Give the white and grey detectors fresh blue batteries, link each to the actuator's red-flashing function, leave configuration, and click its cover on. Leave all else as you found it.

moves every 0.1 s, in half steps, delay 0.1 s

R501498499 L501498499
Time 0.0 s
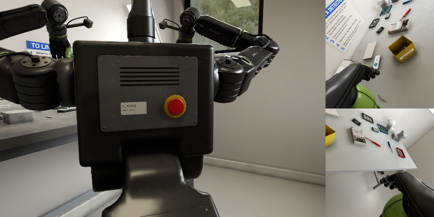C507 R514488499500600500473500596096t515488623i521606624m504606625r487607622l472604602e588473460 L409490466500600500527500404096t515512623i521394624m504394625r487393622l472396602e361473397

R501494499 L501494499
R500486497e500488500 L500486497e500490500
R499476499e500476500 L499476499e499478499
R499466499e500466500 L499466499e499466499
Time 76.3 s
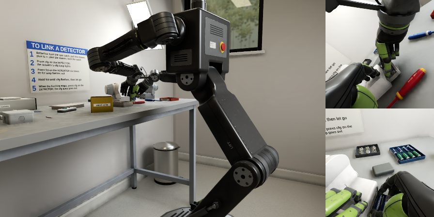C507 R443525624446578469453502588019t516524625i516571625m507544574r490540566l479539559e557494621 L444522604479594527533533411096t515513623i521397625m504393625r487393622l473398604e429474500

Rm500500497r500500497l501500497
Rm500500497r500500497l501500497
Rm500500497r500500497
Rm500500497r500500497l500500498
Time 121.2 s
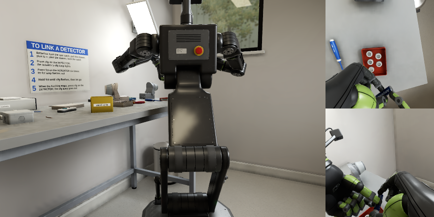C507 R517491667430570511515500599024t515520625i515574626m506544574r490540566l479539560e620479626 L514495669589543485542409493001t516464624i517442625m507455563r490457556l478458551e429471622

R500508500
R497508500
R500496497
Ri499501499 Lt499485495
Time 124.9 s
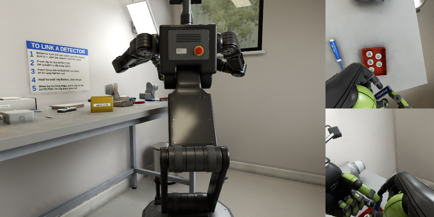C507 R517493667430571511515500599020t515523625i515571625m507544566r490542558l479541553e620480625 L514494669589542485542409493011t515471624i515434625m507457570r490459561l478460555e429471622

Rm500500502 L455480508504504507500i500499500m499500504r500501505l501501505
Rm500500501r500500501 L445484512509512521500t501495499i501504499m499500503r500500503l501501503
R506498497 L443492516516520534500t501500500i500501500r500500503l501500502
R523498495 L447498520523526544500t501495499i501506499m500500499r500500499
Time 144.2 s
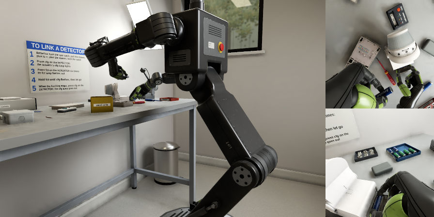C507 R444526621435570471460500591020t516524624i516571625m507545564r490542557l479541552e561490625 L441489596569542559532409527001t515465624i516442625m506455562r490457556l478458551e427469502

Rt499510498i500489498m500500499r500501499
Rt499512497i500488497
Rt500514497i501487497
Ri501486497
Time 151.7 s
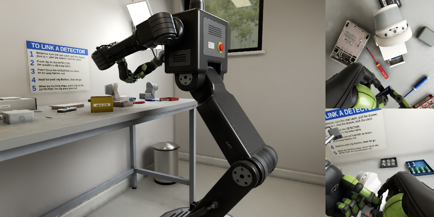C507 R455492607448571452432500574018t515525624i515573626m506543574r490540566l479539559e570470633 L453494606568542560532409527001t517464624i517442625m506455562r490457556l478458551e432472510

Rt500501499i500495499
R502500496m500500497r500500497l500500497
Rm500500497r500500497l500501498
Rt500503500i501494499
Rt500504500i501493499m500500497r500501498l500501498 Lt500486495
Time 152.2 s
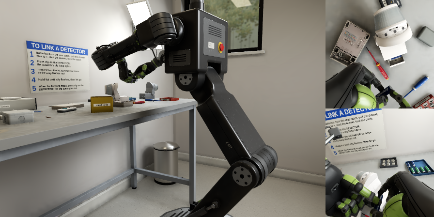C507 R455492607448570452432500574018t515525624i515573625m506543570r490540562l479539556e570470633 L453494606568542560532409527001t516464624i517442625m506455562r490457556l478458551e432472510

Rt500505499r500501498
R502500496t501506499i501491499m500500497r500501497l500501498
Rt501507498i501490498m500500497l500501498
Rr500501497l500501498
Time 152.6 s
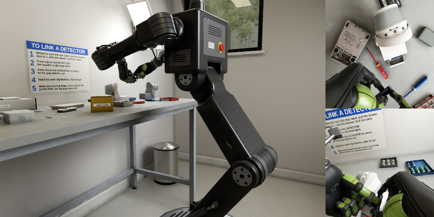C507 R455492607448571452432500574018t516525624i515573626m506543566r490541559l478541553e570470633 L453495606568542560532409528001t516464624i517441625m506455562r490457556l478458551e432472510

Rm500501498l500501498
hold
Rm500501498r499501499
Rm500501499
hold
Lt501491497i501511496
Lt500498499i500503499
Lt500502500i500499500
Lt500504500i500497500
Rt500507499r500501499 Lt500505500i500496500
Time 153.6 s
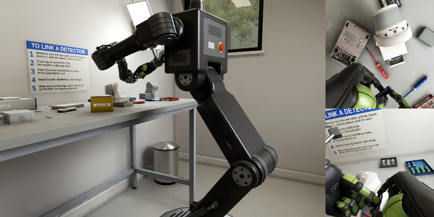C507 R455492607448571452432500574019t516525624i515572625m506545563r490542556l478542551e570470633 L453494606568542560532409527003t516465624i516440625m506455562r490457556l478458551e432472510

Rt499504499i500494499
Rt499502500i500496500m500500502r500500501l501499501
Rm500499503r500499503l501499502 Lt500502500m500501504r500502502l500501501
Rm500499503 L496496493m500502507r500501504l501502505
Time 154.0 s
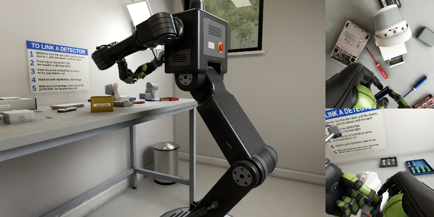C507 R455492607448571452432501574020t515524624i515571626m506545564r490543557l478541552e570470633 L452494606568542560532409527009t515470624i516436625m506455562r490457556l478458551e432472510

Ri500497499m500499502r500499502l500499502 L482486478m500501508l500502504
L469478471497504508500r500501506l500500504
L469476474490514524500i499499500m500499504r500501505l501501504
R504498502 L479478487482522536500m500500502r500501505l501501504
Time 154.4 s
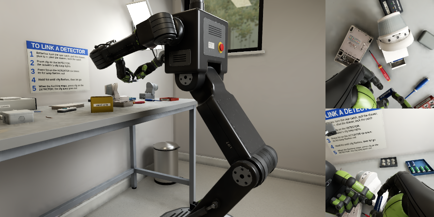C507 R455492607448571452432501574019t515523624i515571625m506544567r490541559l478540554e570470633 L448492602568547557537412528010t515471624i516435625m506457571r490459562l478460556e430467509

R517500514 L490482498479526545500t500501501m500500502r500500502
R525508526501504501500 L496486504478528549500m500500502r500500501l500500502e519434546
R519528534501512501500 L497486506478528549500e522424543
R509550538500522500500 L496486504478528549500e527436543
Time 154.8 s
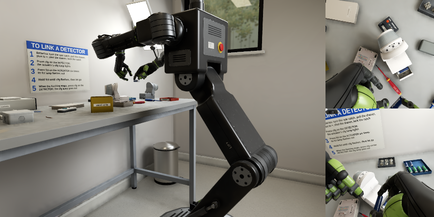C507 R459494612446571454434500575019t515523624i515571625m506544567r490541559l478540554e575470633 L445490601556575535570435529012t515472625i515434626m507457573r490460566l478461559e434453518

R499570542501532499500 L496488501478528549500e533452543
R495576541501534499500 L497492503478528549500e536462540
R494560531500526500500t501504499i501496499m500500501 L497492503482530545500e530462532
R497538520501518501500t501505499 L497490503486536541500e521456516
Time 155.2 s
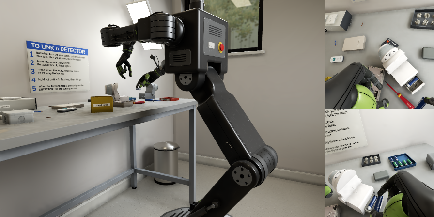C507 R458509622438571466452500588019t515523624i515571625m506544567r490541559l478540554e575479630 L443489602528595511594470519012t515472625i515434626m507457574r490460566l478461560e441443526

R500516508m500501500 L493490501489542532500e510464504
Rm500501499l501501499 L492490500492548524500
Rt500503500i500497500 L489490500497554514500
Rl501500500 L486490500498558510500
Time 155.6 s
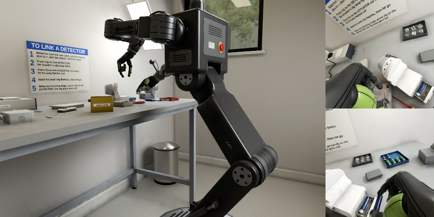C507 R458513624436571470457499590020t515523624i515571625m506544567r490541559l478541554e575480629 L441487603507600499599493486012t515472625i515434626m507457574r490460566l478461560e440437524

Rt500503499m500499501 L486490500498558507500
L489490500496560507500
L490490501493560510500
L490490501493558513500
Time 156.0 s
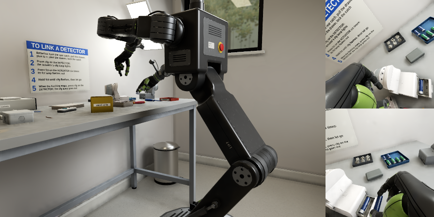C507 R458513624436571470457499590019t515523624i515571625m506544567r490541559l479540554e575480629 L437485603499600494583497444012t515472625i515434626m507457574r490460566l478461560e434437517

L489490500493558515500
L489492500491556517500
L490492498491546514500
L494494497493534510500
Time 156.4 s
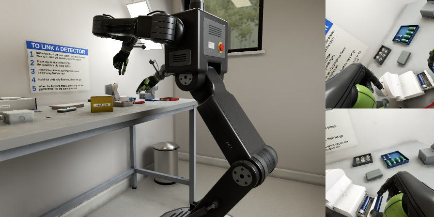C507 R458513624436571470457499590019t515523624i515571625m506544567r490541559l479540554e575480629 L434484604486599491556501417012t515472625i515434626m507457574r490460566l478461560e432437513

L497496497497518506500
hold
L500498497
hold
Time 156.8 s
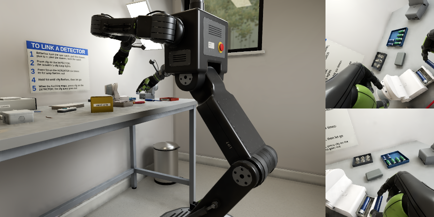C507 R458513624436571470457499590019t515523624i515571625m506544567r490541559l479540554e575480629 L433483604479597491542501409012t515472625i515434626m507457574r490460566l478461560e431437511

B500500499
B500501495
B501501491
B501501493
R500498497
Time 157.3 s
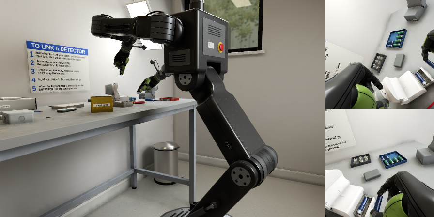C507 R460513625435571471459499591019t515523624i515571625m506544567r490541559l479540554e576480629 L435483606479597491541501409012t515472625i515434626m507457574r490460566l478461560e431437513

hold
hold
hold
hold
R500512497
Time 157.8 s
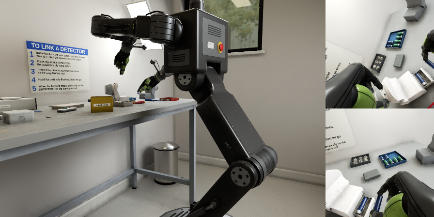C507 R460513625435571471459499591019t515523624i515571625m506544567r490541559l479540554e577480629 L435483606479597491541501409012t515472625i515434626m507457574r490460566l478461560e430437513

R500524497499502499500
R500518497
hold
hold
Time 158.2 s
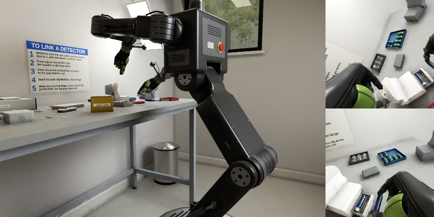C507 R459517625436571471459500591019t515523624i515571625m506544567r490541559l479540554e576482628 L434483606479597491541501409012t515472625i515434626m507457574r490460566l478461560e430437513

R503496497
R499498496t500505499i500495499l500500501
R479506492i501494499m500501499l500501500
R459512486501502501500t501506499m500501498r500501499l500500499
R452516485501504501500
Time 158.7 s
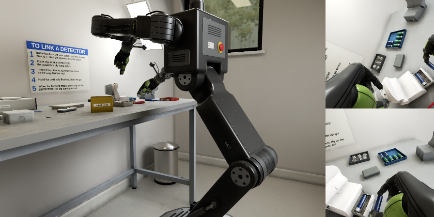C507 R456518625435571471460500592019t515523624i515571625m506544567r490541560l478541554e572485627 L435483606479597491541501409012t515472625i515434626m507457574r490460566l478461560e431437513

R455516485r500501498l500500499
R471516489500502500500t500506499m500500499
R489514494
R500514497
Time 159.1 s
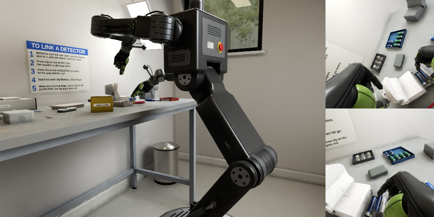C507 R448522622435571473461500592020t515523624i516571626m506545565r490542558l478541553e565489625 L434483606479597491541501409012t515472625i515434626m507457574r490460566l478461560e431437513

R501512499
R500512497
R500514497t500508499i501492498m500500499r500500499l501501499
R500514497e497500500
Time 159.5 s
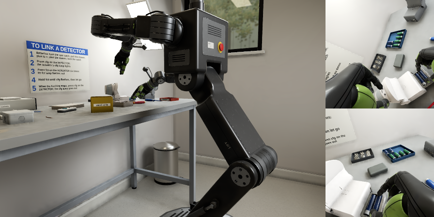C507 R448524623434570473462500592019t516524624i516571626m506544565r490542558l478541553e565490624 L435483606479597491541501409012t515472625i515434626m507457574r490460566l478461560e431437513

R502512496m500500498r500501499
R503510497t499510498i500491498r500501499l500500499
Rt499511498i500489498
R500506497t500512497i501487497
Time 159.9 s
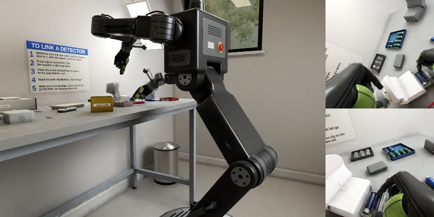C507 R448526623434570473461500592019t517524624i516571625m506545563r490543557l478542552e565490624 L435483606479597491541501409012t515472625i515434626m507457574r490460566l478461560e431437513

Rt499514497i501486497m500501500
Rt500515496
Ri501485496
Ri501486496
R500502497t499510498i501490498m500499502r500499501l500499501
R500498497t499501499i500498499m500498507r500498506l500499503
Rt498495500i499504500m500500508r500499506l501497506
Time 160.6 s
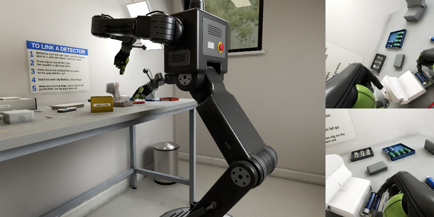C507 R448526623434570473461500592019t517523624i516571625m506545564r490542557l478541552e565490624 L434483606479597491541501409012t515472625i515434626m507457574r490460566l478461560e431437513

R500496497t498494500i499505500m500499509r500499504l501498507
R502488493i499506501r500500502
R502480493t498493501m500500502r500500502
Rt497493500i499504500m500500501r500500502
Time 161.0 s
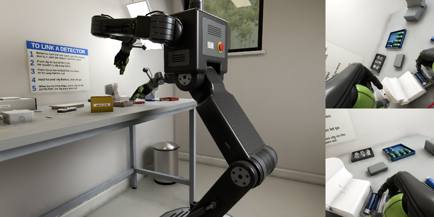C507 R448525622435571473462500592024t516520624i515575626m506543574r490541563l479539559e565490624 L434483606479597491541501409012t515472625i515434626m507457574r490460566l478461560e431437513

R500490497t500499500i500500499r500500502
Rt500501500i500499500
Rt501506500i500490500r500499502
R500498497500502500500
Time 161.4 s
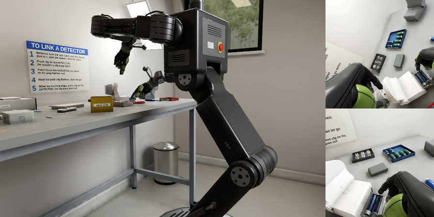C507 R448523622435571473461500592026t515518624i515574625m506543574r490541565l479539559e565489625 L434483606479597491541501409012t515472625i515434626m507457574r490460566l478461560e431437513

Rt500505500i500494500
Rt500504500i500497500
Rt500504500
Rt500504500
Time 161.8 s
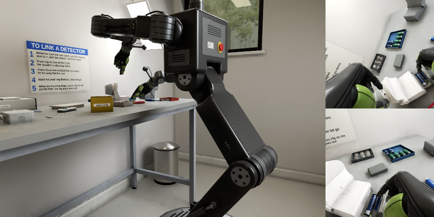C507 R448523622434570473462500593016t515524624i515567625m506543574r490540566l479539559e565489625 L434483606479597491541501409012t515472625i515434626m507457574r490460566l478461560e431437513

Rt500503499i500496499m500500499r500500499
Rt500508498i501491498m500500498r500500498l500501499
R500500497t500503499i500497499m500501500r499500500l500501500
R500506497t500506499i501495499m500500499r500500499l500500499
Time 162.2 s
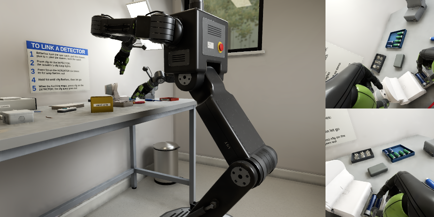C507 R448524622434570473462500593008t515530623i516561624m507543573r490540565l479539559e565489625 L434483606479597491541501409012t515472625i515434626m507457574r490460566l478461560e431437513

R500510497t500497501i500505501m500500501r500500501l500500501
R500512497
R500508497i499505501
Rt498496501i499503501
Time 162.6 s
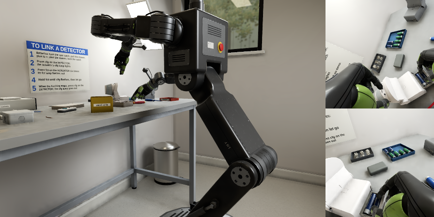C507 R448525622434570473462500593008t517530623i516564625m507543574r490540566l478539559e565490624 L435483606479597491541501409012t515472625i515434626m507457574r490460566l478461560e431437513

Rt498496501i499503501
Ri499503501
Rt498497501i499504501
hold
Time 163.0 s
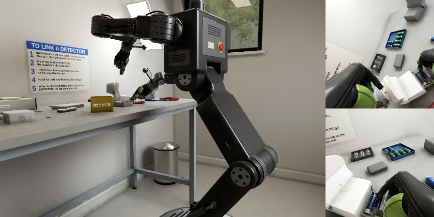C507 R448526622434570473462500593012t516527624i515565625m507543574r490540566l478539560e565491624 L434483606479597491541501409012t515472625i515434626m507457574r490460566l478461560e431437513

Rt498498500
Rt497498500
Rt497499500i499502500
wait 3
Rt497500500
Ri499501500
hold
hold
Rt497500500
Rt497501500
hold
hold
Rt496500499i500500499
Rt496500499
R503496497
R504480499i500500501
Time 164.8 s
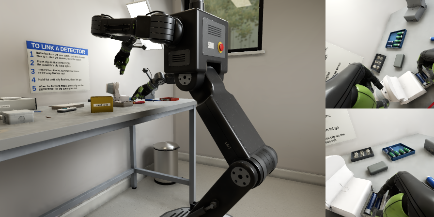C507 R448525622434570473462500593012t515528624i515567625m507543574r490540566l478539560e565490624 L434483606479597491541501409012t515472625i515434626m507457574r490460566l478461560e431437513

R507466502
R513462505t500499500
R513472502t502500501i500499500
R507486499t503500501
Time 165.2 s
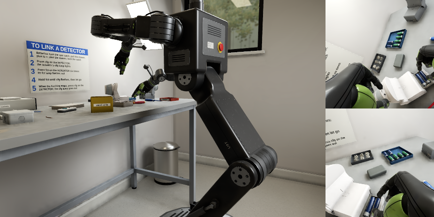C507 R450519623434571473462500593013t513527624i515567626m507543574r490540566l478539560e567487626 L435483606479597491541501409012t515472625i515434626m507457574r490460566l478461560e431437513

hold
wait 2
Lt500504501i500494502m499500505r500500501
Lt499516502i501482502m499496521r500501514l501501504
Lt500530500i504469500m498475542r498489539l501500525
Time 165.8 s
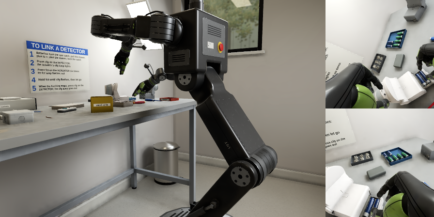C507 R451519623434571473462500593013t515527625i515567626m507543574r490540566l478539560e567487626 L434483606479597491541501409016t515474625i515430627m506457577r490460567l478461560e431437513

Lt500534497i503471497m497452543r495455553l497476545
Lt500525496i505479496m499443527r497439539l492442539
Lm500466509r499451515l492438516
Lt500505499m501482500r502473500l496463498
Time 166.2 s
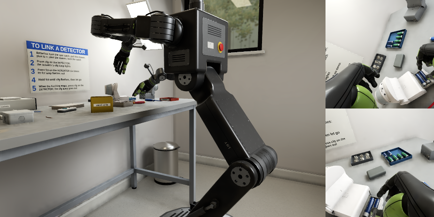C507 R451519623434571473462500593013t515527625i515567626m507543574r490540566l478539560e567487626 L434483606479597491541501409087t515508624i519399625m503413625r486422622l476437607e431437513

Lm500493500r501488499l500485494
Ll501494497
hold
hold
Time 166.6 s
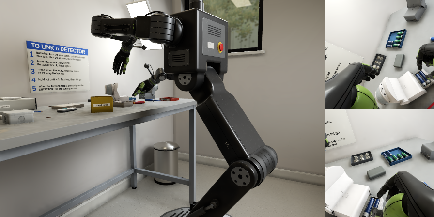C507 R451519623434571473462500593013t515527625i515567626m507543574r490540566l478539560e567487626 L434483606479597491541501409096t515513623i521395624m504394625r487393622l472397603e431437513

hold
Rt515506499i500511501m499500505r500500501
Rt540524491i498539496m498511532r500500517l501499506
Rt549543476i506560484m496554551r496527548l497508530
Rt535555462i508559473m497598528r493578546l486542544
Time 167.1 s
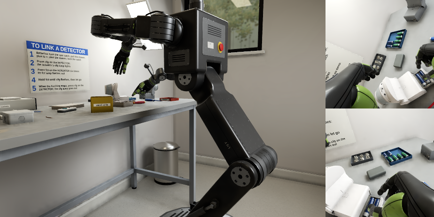C507 R451519623434571473462500593013t533534624i514581627m506543585r490539570l479539561e567487626 L434483606479597491541501409096t515513623i521395624m504394625r487393622l472396602e431437513

Rt502556456i511537477m500596493r493597515l479576522
Rt489536471i507516486r496575483l482570497
Rt490514489i504504496m502512491r500525488l493534488
Rt496501502i502497503m501491507r500504497l498509493
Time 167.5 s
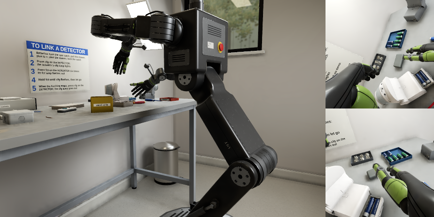C507 R451519623434571473462500593030t563599577i525641600m504648607r483633608l459607598e567487626 L434483606479597491541501409096t515513623i521395624m504394625r487393622l472396602e431437513

Rt496492511i503491509m500450522r502476514l501495504
Rt488486516i502478517m500406498r505424508l508458512
Rt479481515i502474517m501408456r507404469l518426490
Rt479485508m502445442r505431444l518433459
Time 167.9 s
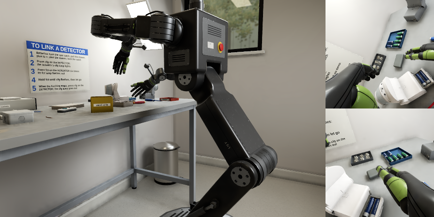C507 R451519623434571473462500593003t554594586i528631609m504594626r485606619l460603600e567487626 L434483606479597491541501409096t515513623i521395624m504394625r487393622l472396602e431437513

Rt486491504i500489505r502477449l515470454
Rt495497500l505496472
Rt499498499i500498501m500500493l500500492
R501496499501498499500t500498499m500501495r500500497l500500496
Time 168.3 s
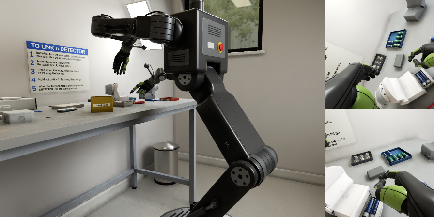C507 R451519623434571473462500593000t533580595i529610621m506539569r490537562l478538558e567487626 L434483606479597491541501409096t515513623i521395624m504394625r487393622l472396602e431437513

R504496504510486490500l500500498e497474514 L499498499500504500500
R508498509520474481500 L497500497500506500500
R511498512527466474500 L497500497
R512498513532462470500
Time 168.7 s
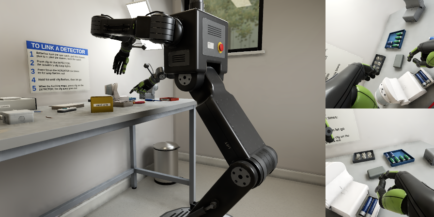C507 R452519624443577473453496588000t533578594i529610621m506540564r490537559l478537555e567483628 L434483606479597492539500408096t515513623i521395624m504394625r487393622l472396602e430437513

R512498513532460470500
R512500513532458470500
R514500512532458470500
R513502510532458472500
